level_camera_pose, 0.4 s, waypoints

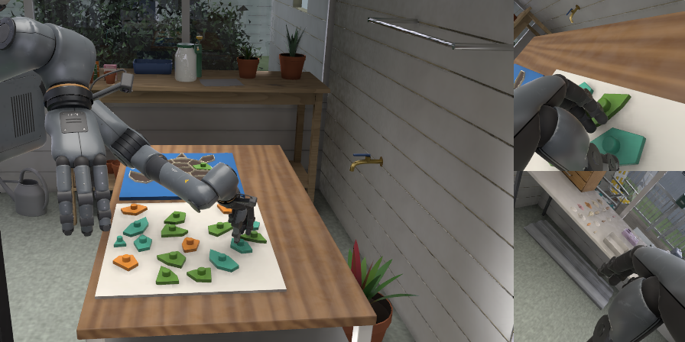R -219 330 721, 0 100 0, 36 0 -93, 96, tips 17 -13 122, 29 106 123, 6 107 125, -18 107 121. L -12 707 1396, 0 100 0, -38 0 -92, 38, tips 16 -19 124, 26 -74 125, 6 -74 125, -13 -40 67. Base. Camera 1560, 2 35 94, 100 -4 0
R445583430500600500536500407096t500500500i500500500m500500500r500500500 L497677599500600500462500408038t500500500i500500500m500500500r500500500 B500500500

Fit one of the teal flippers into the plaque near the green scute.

R445582431 L497681599499600500461499408013t500486500i499512500m500513500
